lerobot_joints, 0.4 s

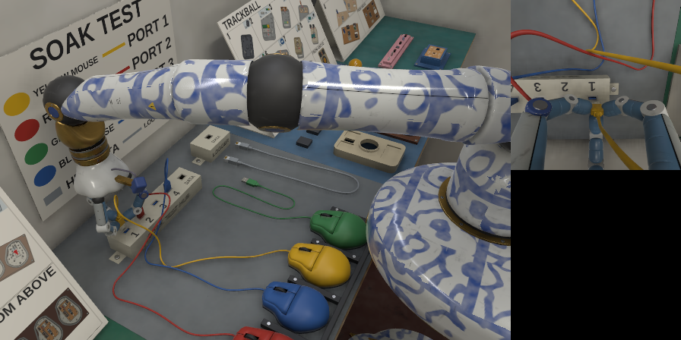R joints -35 80 -47 38 -131 -81 128, 628 233 60, -14 -1 -99, 51 86 -8, 8, tips 0 -14 133, 11 11 134, -5 3 129. Torso joints 585. Base. Camera 131 616 675, 37 -66 -65, -87 -49 0
{"j1.pos": -34.9, "j2.pos": 80.1, "j3.pos": -46.8, "j4.pos": 38.4, "j5.pos": -130.9, "j6.pos": -81.4, "j7.pos": 127.6, "grip.pos": 5, "thumb_x.pos": 0.0, "thumb_y.pos": -14.3, "thumb_z.pos": 133.1, "index_x.pos": 10.7, "index_y.pos": 10.6, "index_z.pos": 133.5, "middle_x.pos": -5.3, "middle_y.pos": 3.4, "middle_z.pos": 129.3, "t1.pos": 584.6, "forward.pos": 0.0, "left.pos": 0.0, "turn_left.pos": 0.0}

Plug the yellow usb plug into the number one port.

{"j1.pos": -35.0, "j2.pos": 79.8, "j3.pos": -46.7, "j4.pos": 39.3, "j5.pos": -130.7, "j6.pos": -80.7, "j7.pos": 126.8, "grip.pos": 0, "thumb_x.pos": 0.0, "thumb_y.pos": -10.2, "thumb_z.pos": 131.1, "index_x.pos": 7.2, "index_y.pos": 4.2, "index_z.pos": 130.5, "middle_x.pos": -7.0, "middle_y.pos": 3.8, "middle_z.pos": 130.4, "t1.pos": 584.6, "forward.pos": 0.0, "left.pos": -0.1, "turn_left.pos": 0.0}
